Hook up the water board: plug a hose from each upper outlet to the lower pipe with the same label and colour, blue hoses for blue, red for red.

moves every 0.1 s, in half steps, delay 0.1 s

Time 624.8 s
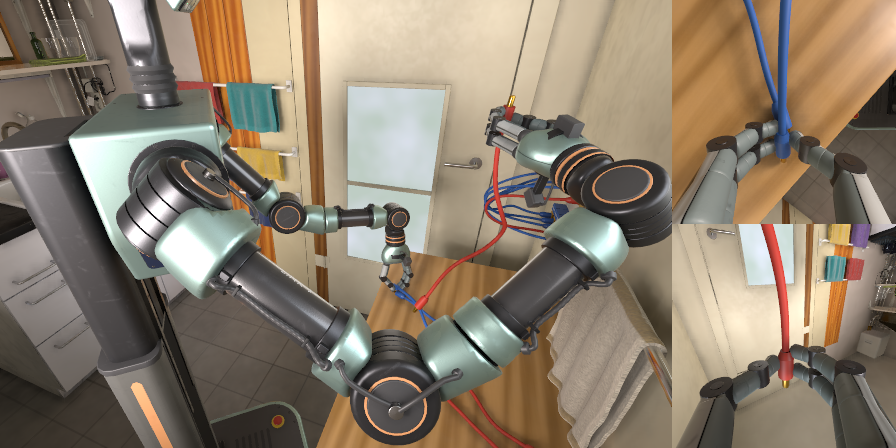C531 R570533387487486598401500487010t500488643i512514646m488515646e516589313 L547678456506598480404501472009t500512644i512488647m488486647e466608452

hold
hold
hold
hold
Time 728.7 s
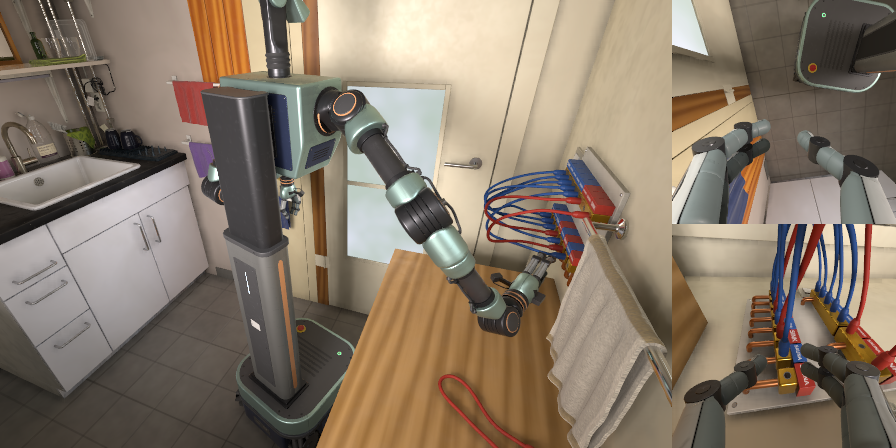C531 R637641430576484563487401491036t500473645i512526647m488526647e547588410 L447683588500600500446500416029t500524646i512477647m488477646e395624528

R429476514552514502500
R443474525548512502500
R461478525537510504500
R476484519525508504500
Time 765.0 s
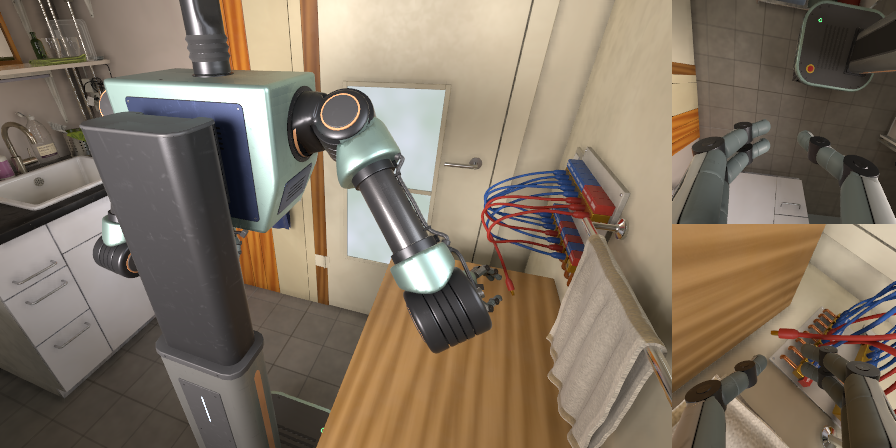C531 R606652424587532537501423564036t500473646i512526647m488526647e539587339 L409671485500600500474500403029t500524646i512477647m488477646e377611412

R501498509556526525500
R500498507556526525500
R500498507555526523500
R499496510555524523500
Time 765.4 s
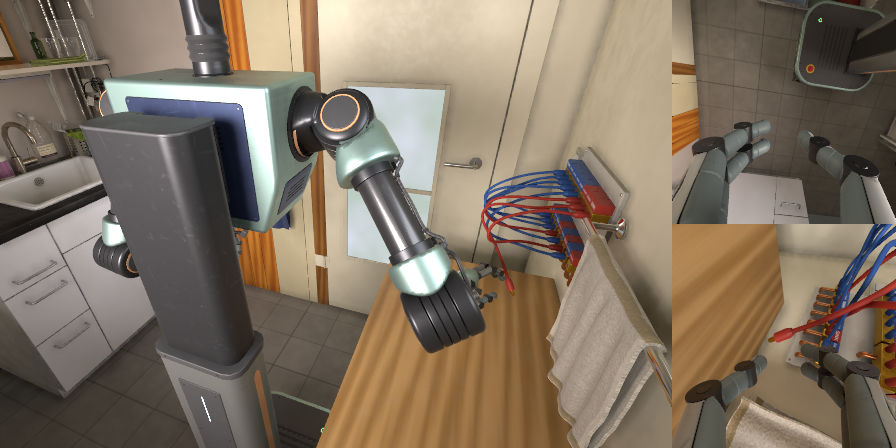C531 R606652425588533534522408532036t500473646i512526647m488526647e539589341 L409671485500600500474500403029t500524646i512477647m488477646e377612412

R499498510558526524500
R499498510555526523500
R501496509557526522500
R501496509557524522500
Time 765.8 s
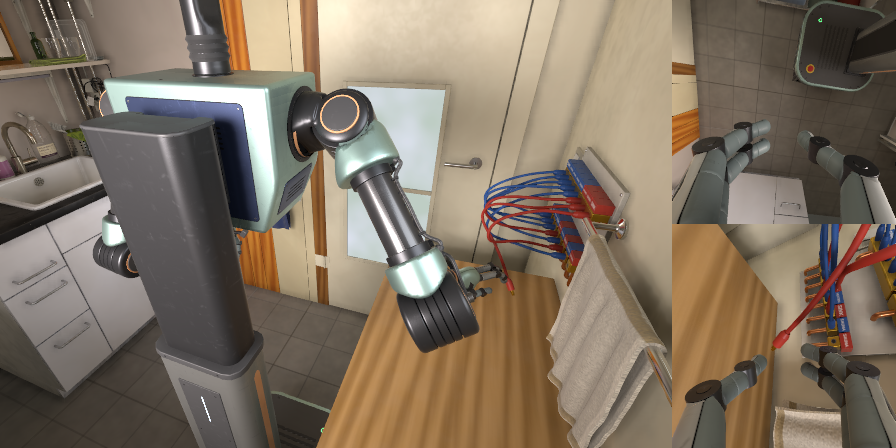C531 R606651427589534531540410483036t500473646i512526647m488526647e538592343 L409671485500600500474500403029t500524646i512477647m488477646e377611412

R499498510555524523500
R499498510552524520500
R498496508545522517500
R499496505536518514500
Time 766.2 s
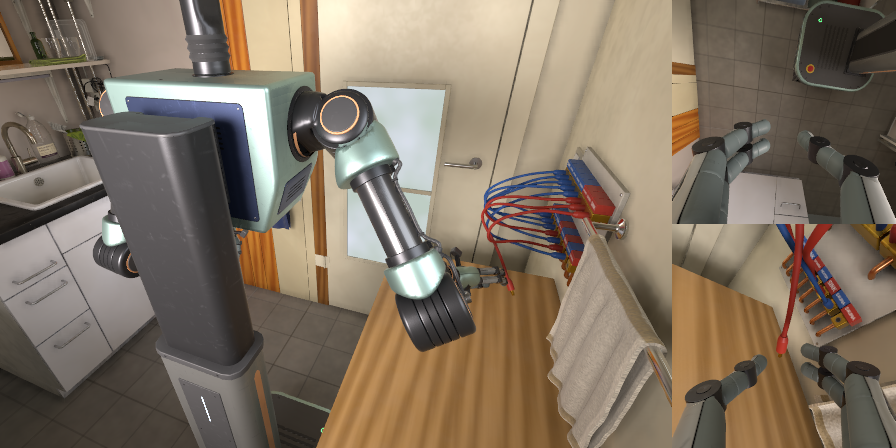C531 R606651429589536529546430445036t500473646i512526647m488526647e537593345 L409671485500600500474500403029t500524646i512477647m488477646e377612412

R499496505529512510500
R499498503517508506500
hold
hold
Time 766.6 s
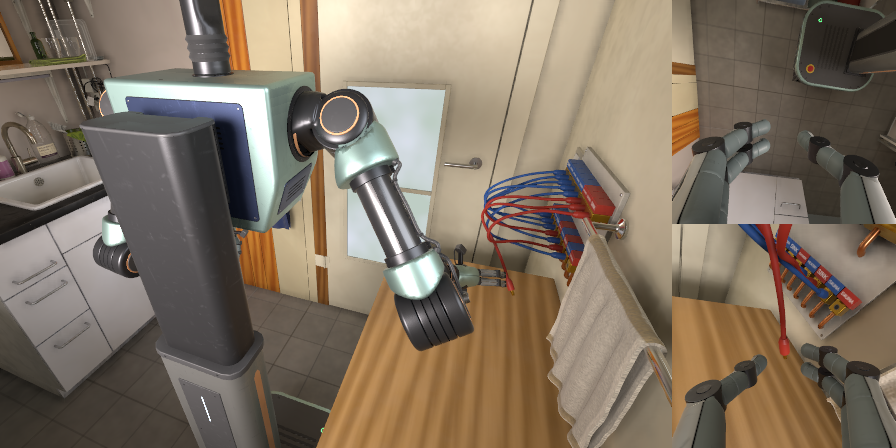C531 R606651430589536528545441433036t500473646i512526647m488526647e537594345 L409671485500600500474500403029t500524646i512477647m488477646e377611412

hold
R518504508499502503500
R537510515499504505500
R546514519497506507500
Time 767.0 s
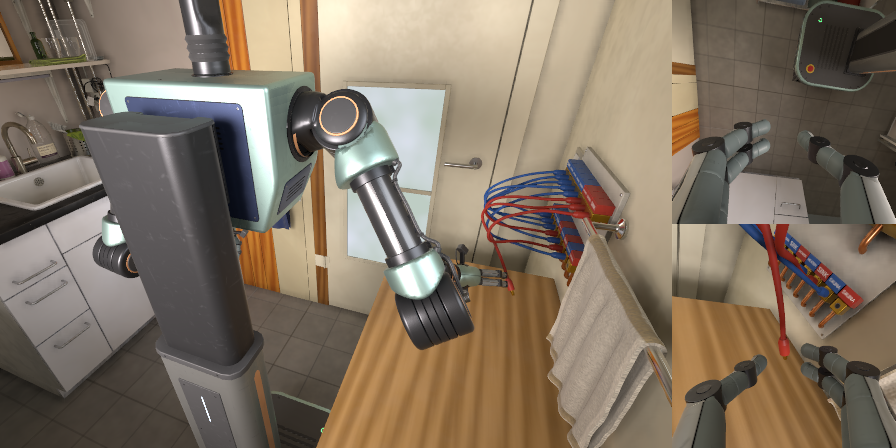C531 R608652431589537527545441433036t500473646i512526647m488526647e538594346 L409671485500600500474500403029t500524646i512477647m488477646e377611412

R544516516
R539514514499502503500
R528510509
R516504504
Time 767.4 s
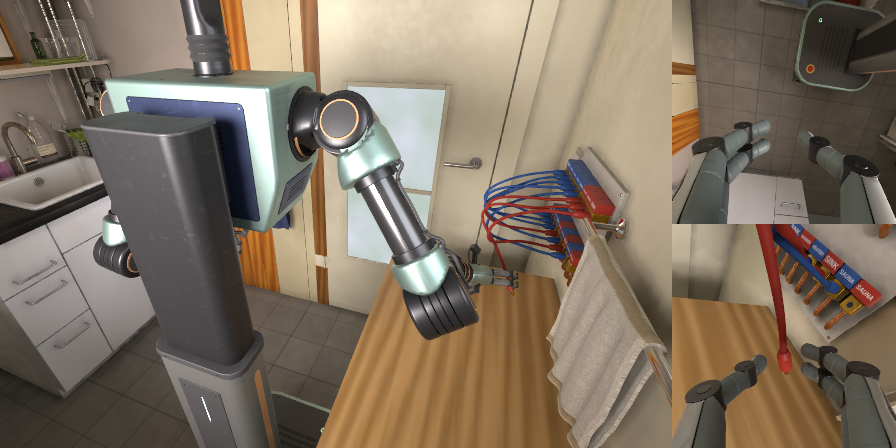C531 R618656434588540524545442432036t500473646i512526647m488526647e543597353 L409671485500600500474500403029t500524646i512477647m488477646e377611412

hold
hold
R497498499
R497498499497500499500t500505500i500495500m500495500
R502502499495496496500t500506500
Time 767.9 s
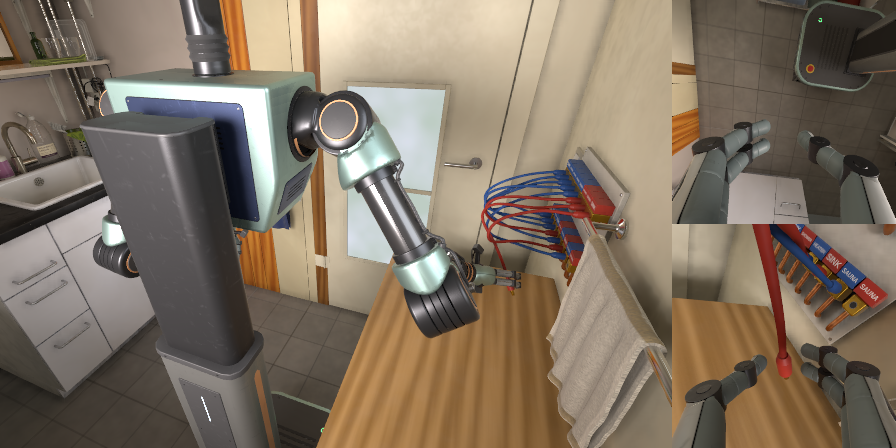C531 R619656434588540524545441433035t500474646i512526647m488525647e543597354 L409671485500600500474500403029t500524646i512477647m488477646e377611412

R504506500492494495500t500506500i500495500m500495500
R503504501495494496500t500506500i500495500m500495500
Rt500506500i500495500m500495500
R499498498t500506500i500495500m500495500
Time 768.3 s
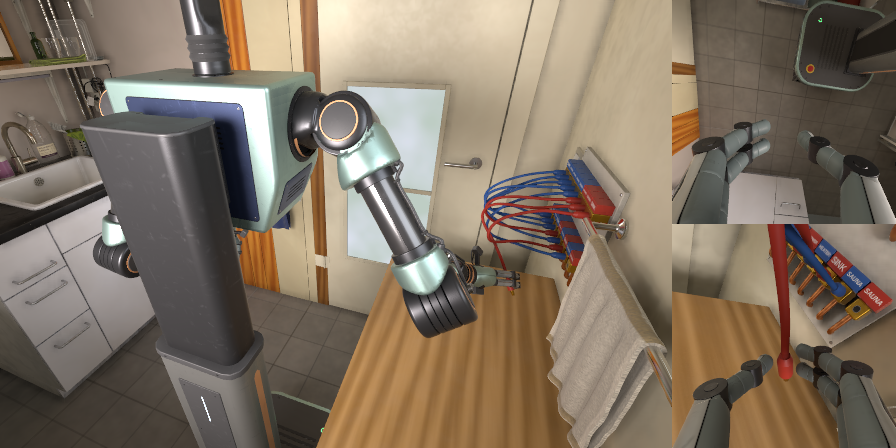C531 R620657435588539526546438437021t500481646i512519647m488519647e542597354 L409671485500600500474500403029t500524646i512477647m488477646e377611412

Rt500506500i500494500m500495500
Rt500506500i500495500m500495500
Rt500501500i500494500m500499500
Rt500500499i500497500
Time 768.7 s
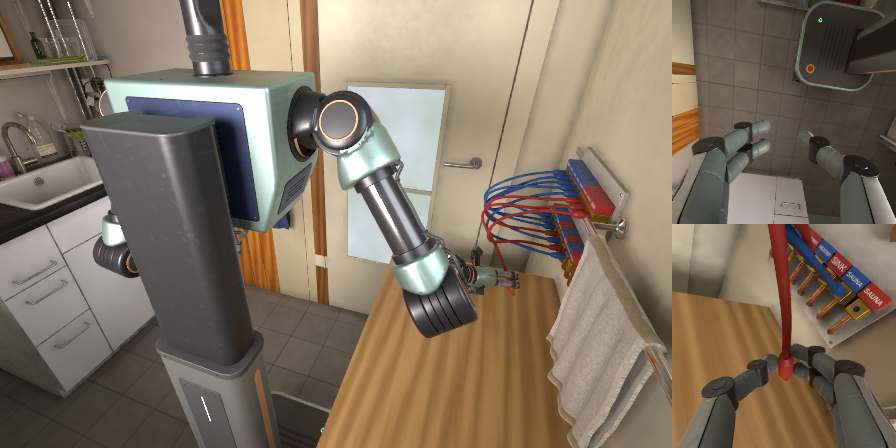C531 R620657434588539526546438437013t500485647i512514647m488517648e543597354 L409671485500600500474500403029t500524646i512477647m488477646e377612412

Rt500516493i500489496m500488495
Rt500529484i500481490m500478490
Ri500481490m500478490
Ri500481490
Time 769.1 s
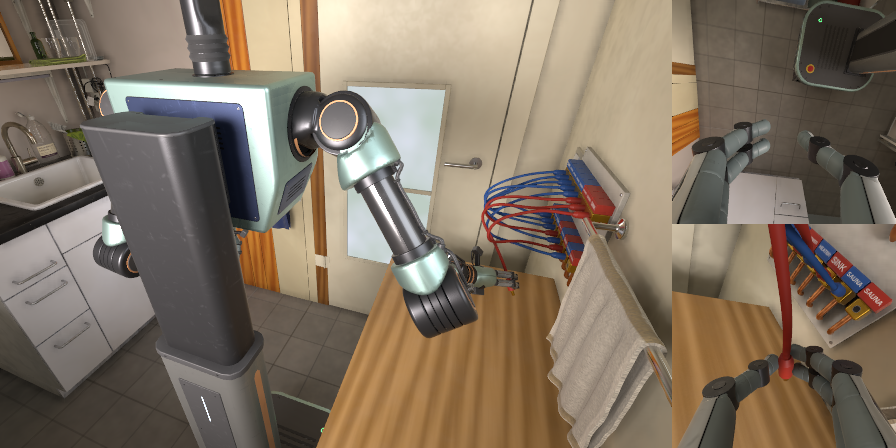C531 R620657434588539526546438437009t500488645i512513646m488515647e543597354 L409671485500600500474500403029t500524646i512477647m488477646e377612412

hold
hold
R499492498491492493500
R502486499482482485500
R505478497473472479500
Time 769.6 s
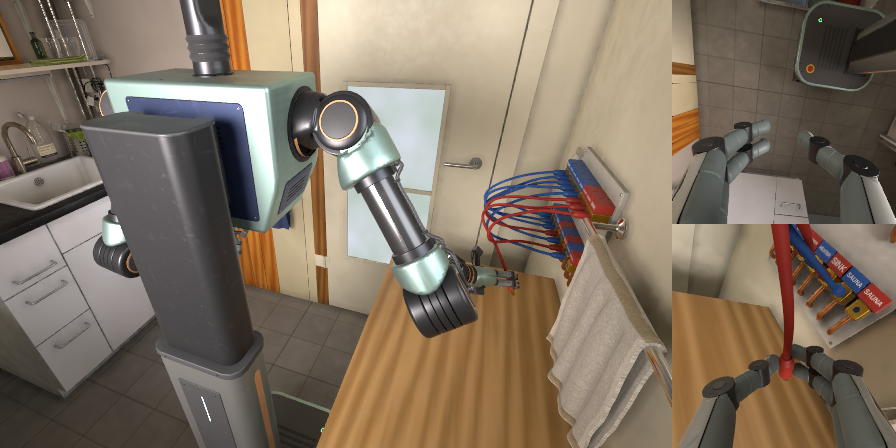C531 R620657434589538527546436439009t500488645i512513646m488516647e543597354 L409671485500600500474500403029t500524646i512477647m488477646e377612412

R508470498468468473500
R511464498463464469500
R513460502461462465500
R516460504461464465500
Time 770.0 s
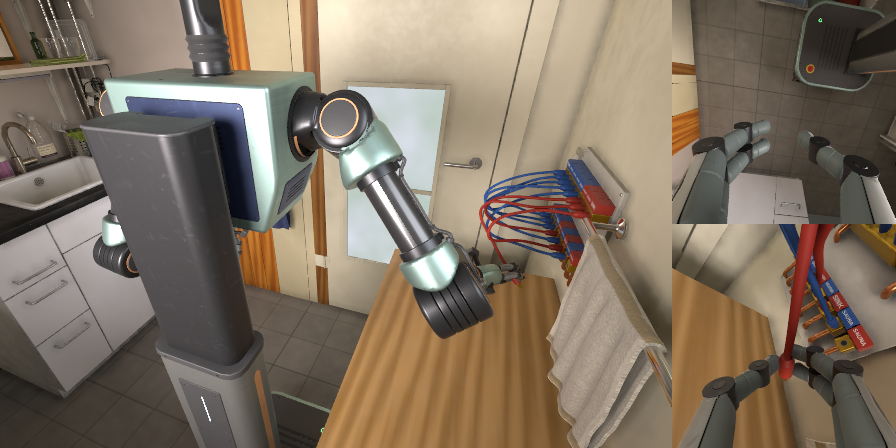C531 R622650434587528540542414470009t500488645i512513646m488516647e548589348 L409671485500600500474500403029t500524646i512477647m488477646e377611412

R520460507460464463500
R522464506460466463500
R522468501460468463500
R530474496463470466500
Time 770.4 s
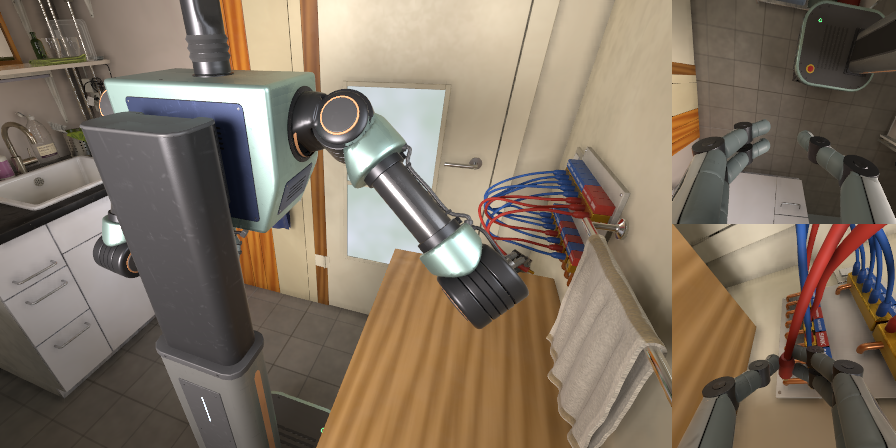C531 R626643436582521553524403501009t500488645i512513646m488516647e555582347 L409671485500600500474500403029t500524646i512477647m488477646e377611412

R540478493468474470500
R546486487480484482500
R545490485490492492500
R526494489496498498500
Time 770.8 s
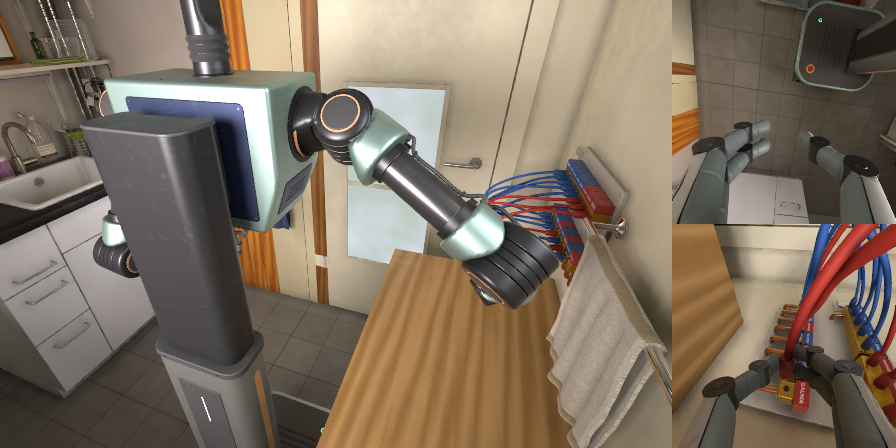C531 R634639435575519563502403526009t500488645i512513646m488516647e562573348 L409671485500600500474500403029t500524646i512477647m488477646e377611412

R509496495
hold
hold
hold
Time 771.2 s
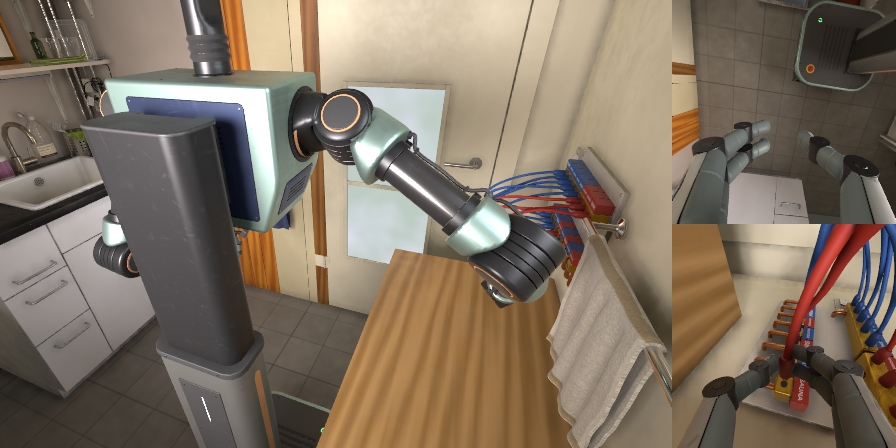C531 R637639433575519564501404527009t500488645i512513646m488516647e564571348 L409671485500600500474500403029t500524646i512477647m488477646e377611412

R507498496
R515498494499498498500
R519498493
R518498492501496497500
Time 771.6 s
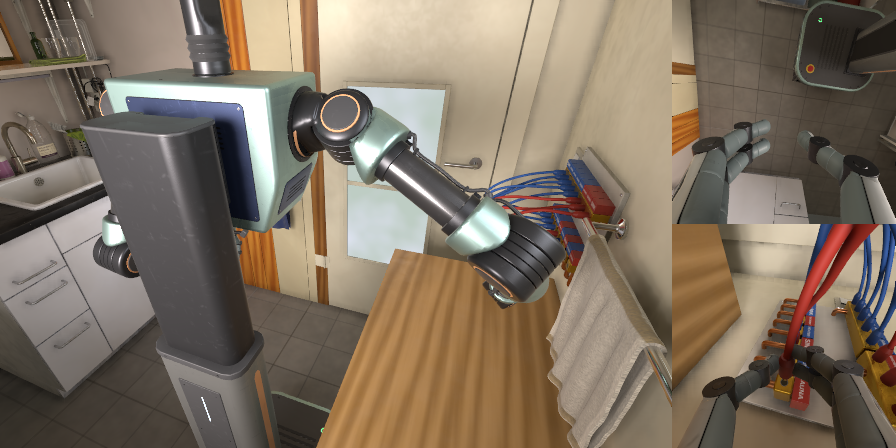C531 R639639433575519564501404527009t500488645i512513646m488516647e564571349 L409671485500600500474500403029t500524646i512477647m488477646e377611412

R516496493501498497500
R515496494
R515496494
R515498494500502500500
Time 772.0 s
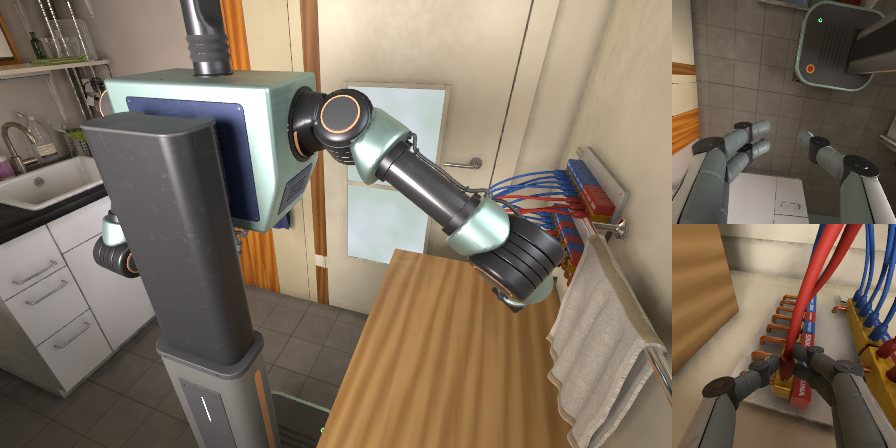C531 R643639431574518565499404527009t500488645i512513646m488516647e564572350 L409671485500600500474500403029t500524646i512477647m488477646e377611412

R519498493t500527485i500479490m500477490
R524496490499502498500t500530482i500476488m500474488
R528496488499502498500t500532479i500474486m500472486
R528498488t500534477i500472485m500471485
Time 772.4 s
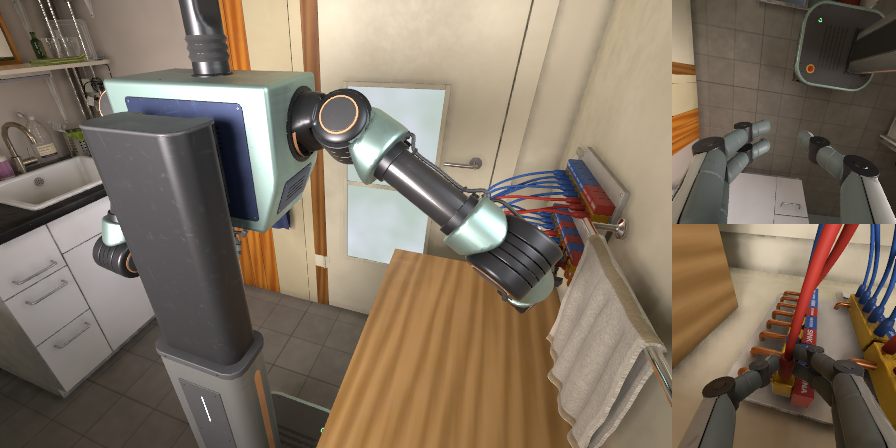C531 R646639431574518564500404528009t500488645i512513646m488515647e565573350 L409671485500600500474500403029t500524646i512477647m488477646e377612412

R532498488t500533478
R534498487501504497500
R528498488
R526496489
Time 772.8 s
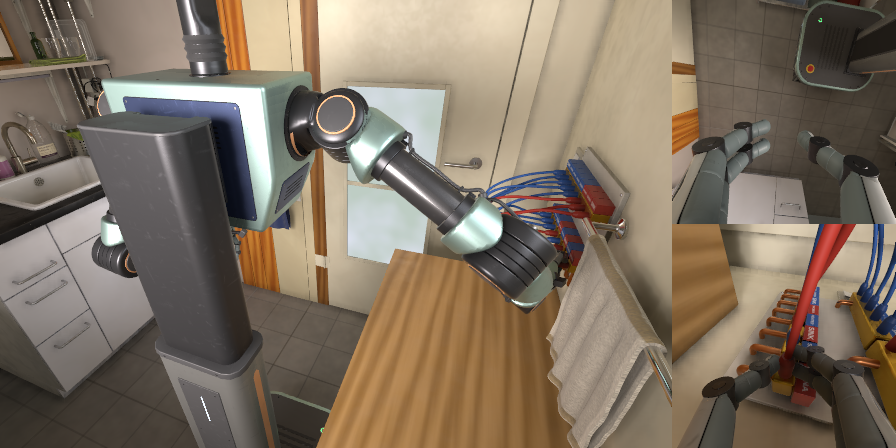C531 R647639430574518564499404528008t500489644i512513646m488515646e564574351 L408671485500600500474500403029t500524646i512477647m488477646e377612412

R515496494500502500500
R502496496500500500500
R495496499
R490496499502500499500
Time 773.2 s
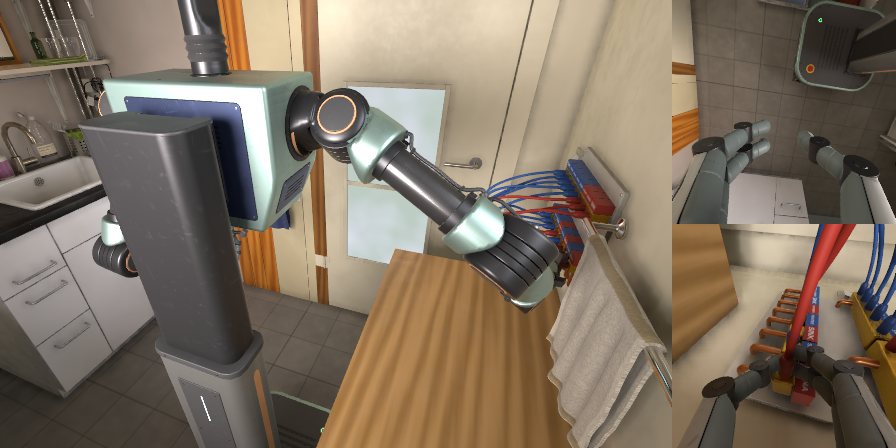C531 R647639430574519564499404528008t500489644i512513646m488515646e565573351 L409671485500600500474500403029t500524646i512477647m488477646e377611412

R490496499
hold
hold
R496496498500498500500t500529482i500476488m500474488
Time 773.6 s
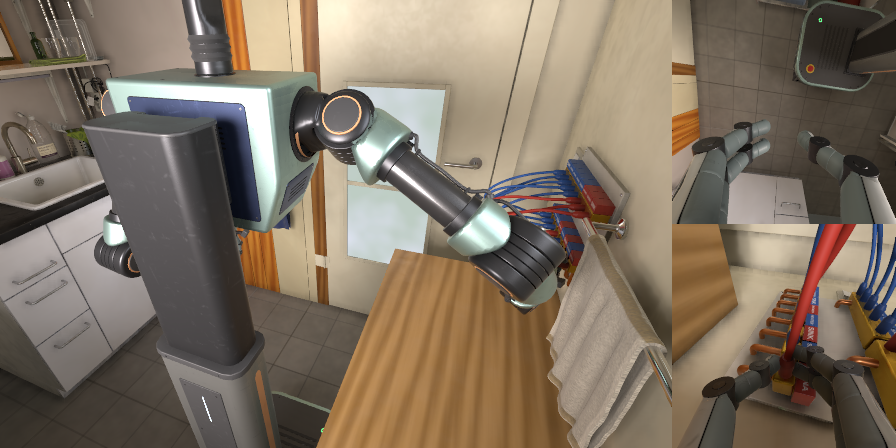C531 R647639430575518564499404528008t500489644i512513646m488515646e565573350 L409671485500600500474500403029t500524646i512477647m488477646e377611412

R498496497t500513492i500490494m500488494
R498496497t500492500i500507499m500504499
Rt500485501i500513500m500510500
Rt500483502i500514501m500512501
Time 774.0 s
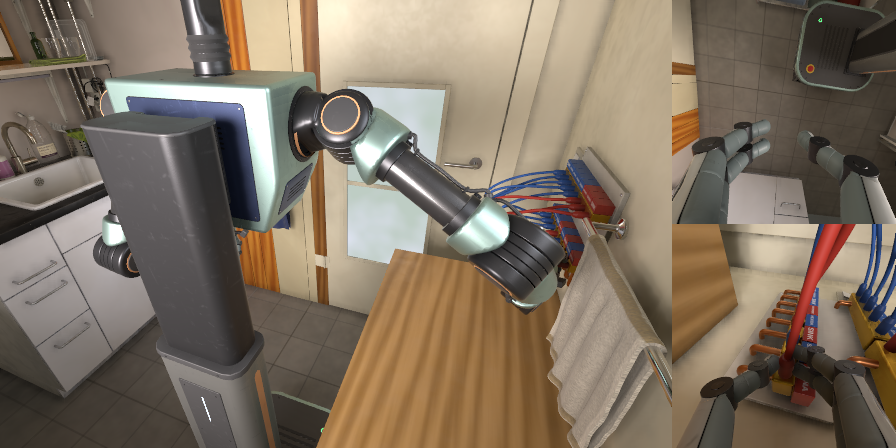C531 R647639430574518565499404528011t500487644i512514646m488516646e565572351 L409671485500600500474500403029t500524646i512477647m488477646e377611412

Rt500488502i500510501
R496496498t500496500i500503500m500504500
R492496495
R486494492t500501500i500499500m500499500
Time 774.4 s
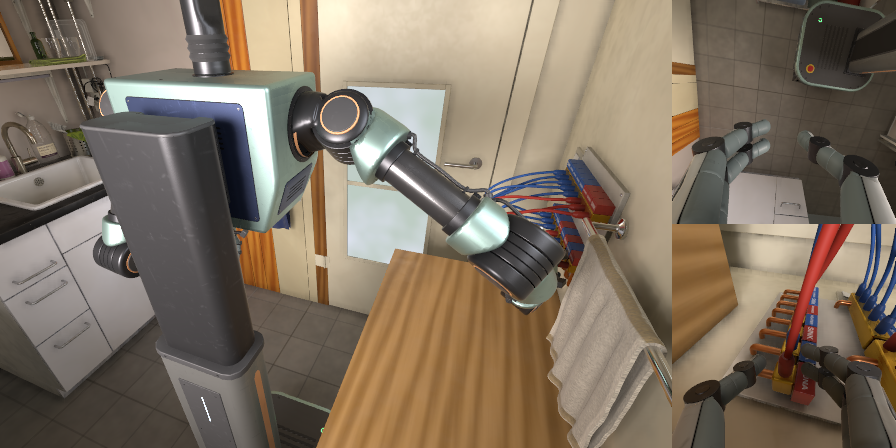C531 R647639430574518565499404528038t500472646i512527646m488527647e565572350 L409671485500600500474500403029t500524646i512477647m488477646e377611412

R480492486
R473492479
R468490473
R464488470
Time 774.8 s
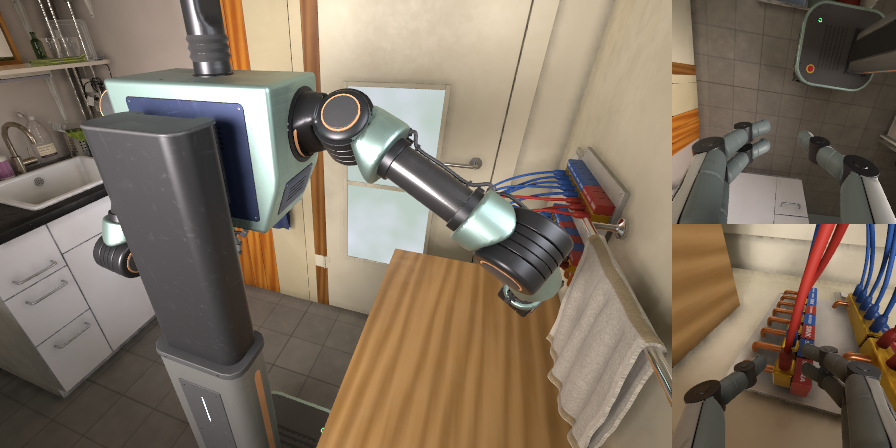C531 R643638427574518565499404528036t500473646i512526646m488526647e566568349 L409671485500600500474500403029t500524646i512477647m488477646e377612412

R457488467502500496500
R438490462505502492500
R414494458506502487500
R399498467507500484500
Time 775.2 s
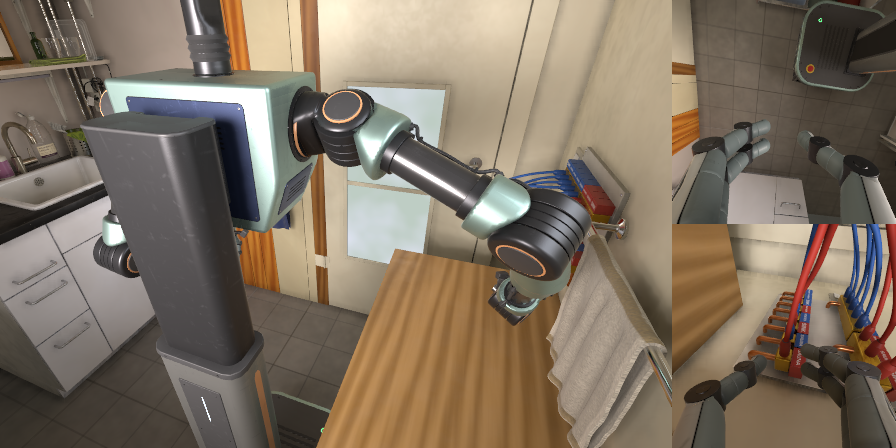C531 R634636420575515565497404526036t500473646i512526646m488526647e568560346 L409671485500600500474500403029t500524646i512477647m488477646e377612412

R393502477506500483500
R402502491505500485500
R415504502504500491500
R432504508502500496500
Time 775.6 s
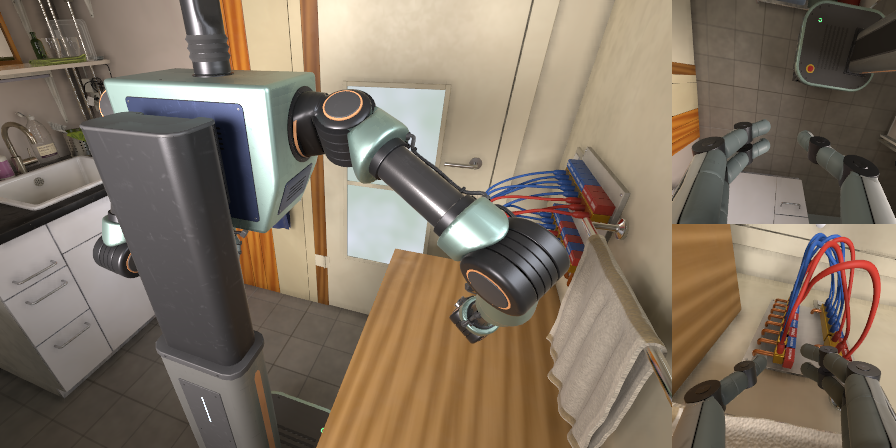C531 R611637415576504565486404522036t500473646i512526646m488526647e552570335 L409671484500600500474500403029t500524646i512477647m488477646e377612412

R450504509
R473502505
hold
hold
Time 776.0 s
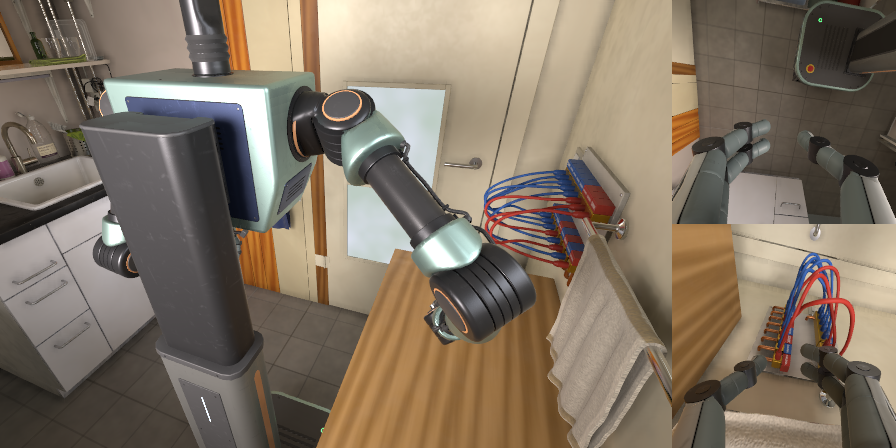C531 R603638416576503564485404522036t500473646i512526646m488526647e546573332 L409671485500600500474500403029t500524646i512477647m488477646e377612412

hold
R498498501
hold
hold
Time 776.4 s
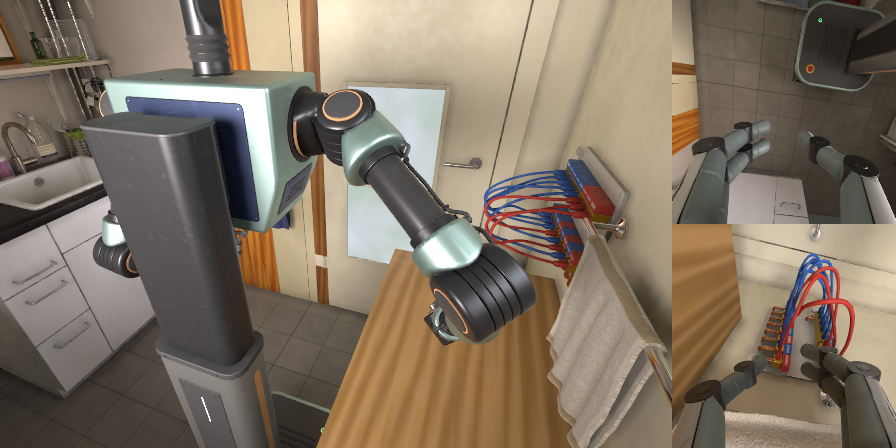C531 R603638416576503565485404522036t500473646i512526646m488526647e546572332 L409671485500600500474500403029t500524646i512477647m488477646e377611412

hold
hold
hold
hold
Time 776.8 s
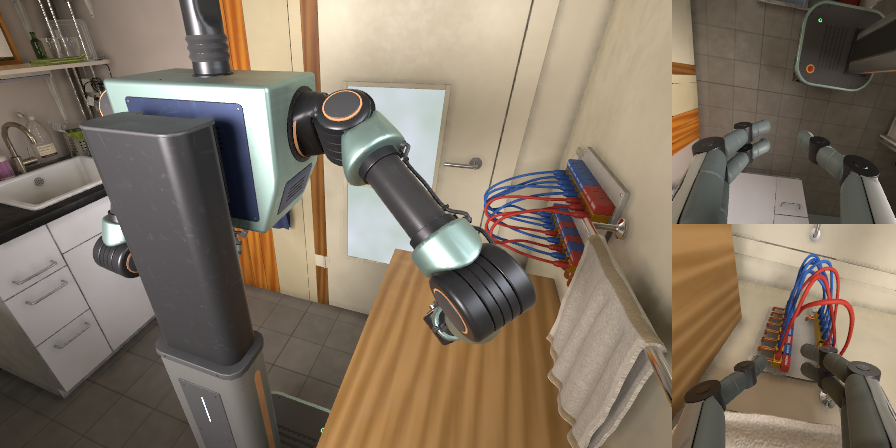C531 R603638416576503565485404522036t500473646i512526646m488526647e546572332 L409671485500600500474500403029t500524646i512477647m488477646e377611412

hold
hold
hold
hold
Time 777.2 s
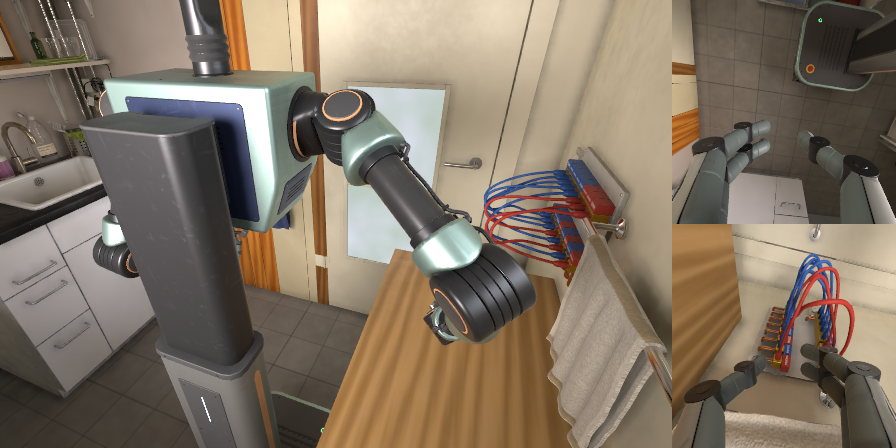C531 R603638416576503565485404522036t500473646i512526646m488526647e546572332 L409671485500600500474500403029t500524646i512477647m488477646e377611412

done
